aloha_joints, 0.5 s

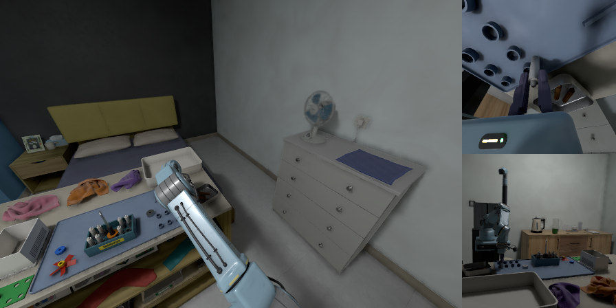R joints -18 64 -29 59 8 75 81, 730 64 66, 0 -1 -100, 93 -37 0, 15. Torso joints 516. Base. Camera 18 138 729, 74 -44 -50, -51 -86 0
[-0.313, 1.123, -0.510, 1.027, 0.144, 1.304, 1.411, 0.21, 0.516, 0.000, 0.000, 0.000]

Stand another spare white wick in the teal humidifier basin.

[-0.314, 1.113, -0.513, 1.025, 0.135, 1.320, 1.408, 0.14, 0.517, 0.000, 0.000, 0.000]
